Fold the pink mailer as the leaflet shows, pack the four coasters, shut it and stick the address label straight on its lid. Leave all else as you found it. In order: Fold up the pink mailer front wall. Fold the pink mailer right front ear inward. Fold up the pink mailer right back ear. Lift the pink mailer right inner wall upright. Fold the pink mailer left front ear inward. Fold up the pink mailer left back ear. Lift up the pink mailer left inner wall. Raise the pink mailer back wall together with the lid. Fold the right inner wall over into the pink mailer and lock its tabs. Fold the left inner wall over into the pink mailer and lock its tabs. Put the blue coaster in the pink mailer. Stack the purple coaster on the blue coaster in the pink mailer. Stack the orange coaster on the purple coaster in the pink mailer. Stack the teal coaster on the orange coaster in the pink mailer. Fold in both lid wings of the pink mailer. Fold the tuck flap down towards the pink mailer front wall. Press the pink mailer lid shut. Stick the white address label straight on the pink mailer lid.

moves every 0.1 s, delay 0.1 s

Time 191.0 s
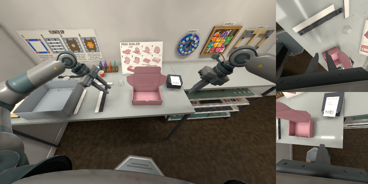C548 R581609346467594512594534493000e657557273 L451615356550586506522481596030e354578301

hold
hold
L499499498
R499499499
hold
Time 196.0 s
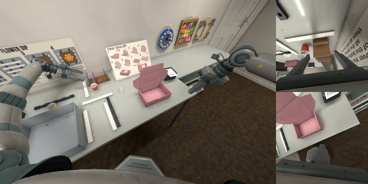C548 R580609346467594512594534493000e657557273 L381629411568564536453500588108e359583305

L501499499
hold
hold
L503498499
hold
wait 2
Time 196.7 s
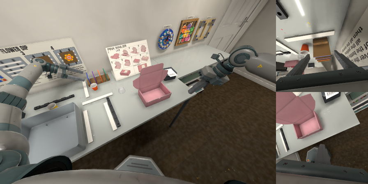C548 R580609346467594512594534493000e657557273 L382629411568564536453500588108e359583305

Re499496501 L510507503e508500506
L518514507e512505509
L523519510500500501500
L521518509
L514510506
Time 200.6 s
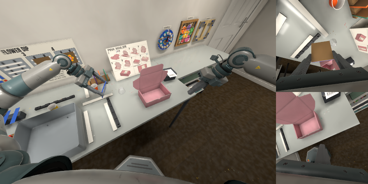C548 R580611346467594512594534493000e657557273 L446618361553585508515482597089e350579295

L565500468504522513500
L567501474504522513500
L568501481504522513500
L570502490505522513500
L570502498505522513500
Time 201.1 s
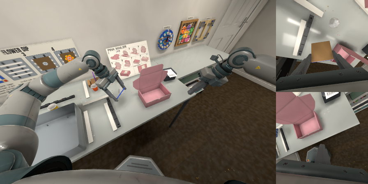C548 R580611346467594512594534493000e657557273 L475619350535594499550482585089e373584320

L569502508505522513500
L567502516505521512500
L565502523504520512500e584474537
L563503528505519511500e581467530
L562504532505518510500e581470522
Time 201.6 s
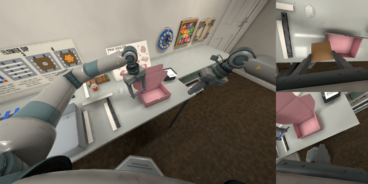C548 R580611346467594512594534493000e656557273 L505621355515599496577491563089e411580342

L561507535505517509500e582478514
L558511538504514508500
L553514539504512506500
L535511528503507503500
L516505515502503501500
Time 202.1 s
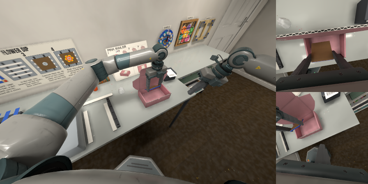C548 R580611346467594512594534493000e656557273 L531625371500600499590500543089e446569348

hold
hold
hold
hold
hold
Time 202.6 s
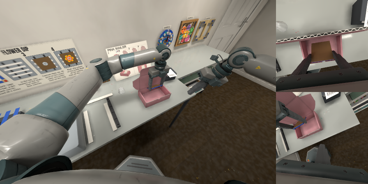C548 R580611346467594512594534493000e656557273 L533626373500600500591500542089e452569348

L499500499
hold
hold
hold
hold
L498519500
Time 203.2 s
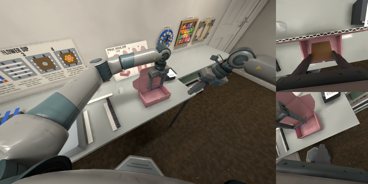C548 R580611346467594512594534493000e656557273 L533627373500600500591500542089e452569348

L497539500
L497550499
L498547498
L500538495501500500500
L502531491
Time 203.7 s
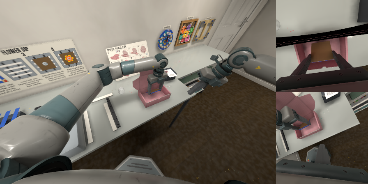C548 R580611346467594512594534493000e656557273 L533641373500600500591500542089e452577346

L503525490
L503525492
L501518495
hold
L499502499
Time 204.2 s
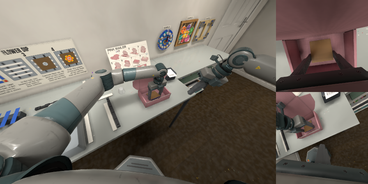C548 R580611346467594512594534493000e656557273 L534653371499600501591500542090e453583345

hold
hold
L499498499499500499519
L499494499
L498476500
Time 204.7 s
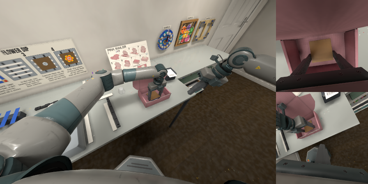C548 R580611346467594512594534493000e656557273 L534654370500600500591500542106e453583344

L497456502
L495441502e497472507
L490439499500499500500
L477445491499497498500
L462453483499494496500
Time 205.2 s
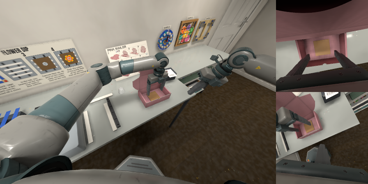C548 R580611346467594512594534493000e656557273 L532634371501600500591499542108e450575347

L448466476498490494500
L441476471497487492500
L438487468496484491500
L438492468495482489500
L437495469495481488500
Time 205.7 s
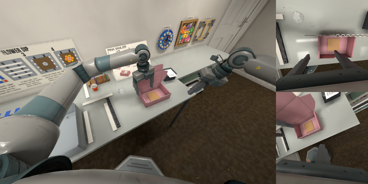C548 R580611346467594512594534493000e657557273 L509621360512599499581491558108e424573346

L436496471494480488500
L434496477494479488500
L433496484494478487500
L432496494494478486500
L432496503495477486500
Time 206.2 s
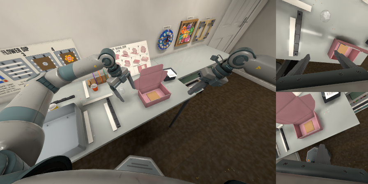C548 R580611346467594512594534493000e657557273 L481619351532595499556482581108e386579331

L433496513495477486500
L434496520495477487500
L436496527495478487500
L438495532495478487500
L439495534496478487500
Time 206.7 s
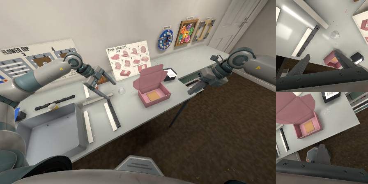C548 R580611346467594512594534493000e657558273 L453618359550586506522481596108e356578304

L439495535496478487500
L439496536496479487500
L440496538496479487500
L441496541497480488500
L444496544497482490500
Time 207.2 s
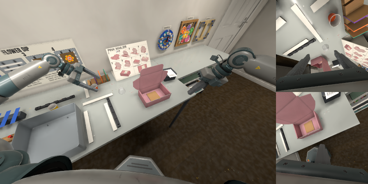C548 R580611346467594512594534493000e657558273 L426616375563575518486488598108e345573288

L448497549497484491500
L451498552497486492500
L454498555498487493500
L457499556499489494500
L460504557499490495500
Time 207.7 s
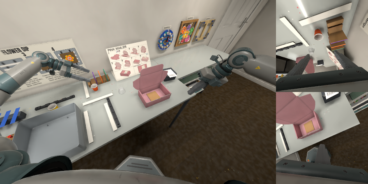C548 R580611346467594512594534493000e657558273 L403615398568567530463496593108e348576292

L466513553499491496500
L480533540499493497500
L495548525
L503541511
L504522504500499501500
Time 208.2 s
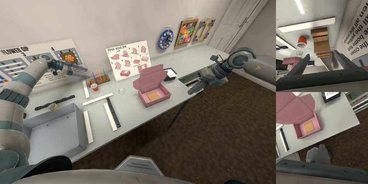C548 R580611346467594512594534493000e657557273 L392627416569563536454500589108e360582307

hold
hold
hold
hold
hold
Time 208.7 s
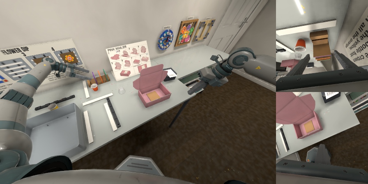C548 R580611346467594512594534493000e657557273 L393631417568564536453500588108e362584309

hold
L502497499
hold
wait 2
L509507503
L517515507
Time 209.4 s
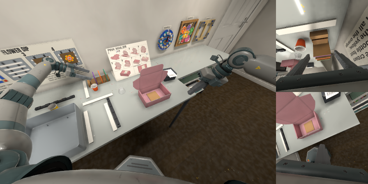C548 R580611346467594512594534493000e657558273 L393630417568564536453500588108e362584309

L523520509
L520518508
L513511505
hold
hold
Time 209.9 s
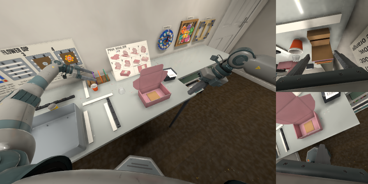C548 R580611346467594512594534493000e657557273 L400637421568564536453500588108e367588312

hold
hold
L501499499500500500475
L501498499
hold
hold
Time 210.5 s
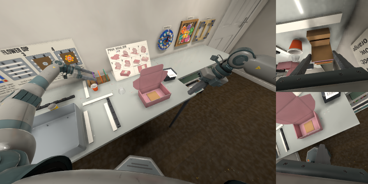C548 R580611346467594512594534493000e657557273 L401638421568564536453500588089e367588312

L501498498500499501500
L501497498500499501492
L501492498
L500484499
L500468499
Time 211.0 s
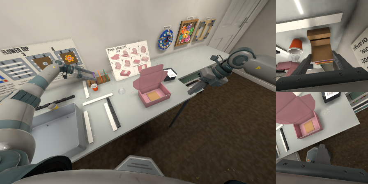C548 R580611346467594512594534493000e657557273 L401637421567565536452500588089e366588312

L502455497500501500500
L509452485501503501500e484479492
L518459471501506503500
L528474455502508504500
L535486445502511505500
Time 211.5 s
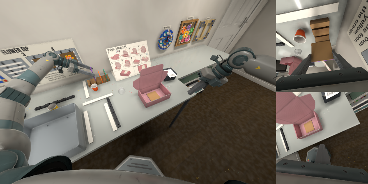C548 R580611346467594512594534493000e657557273 L403621417567566535455498589089e360580308

L540495439502512506500
L542498438502513507500
L544499439502514508500
L547499442502516508500
L550500445502518510500
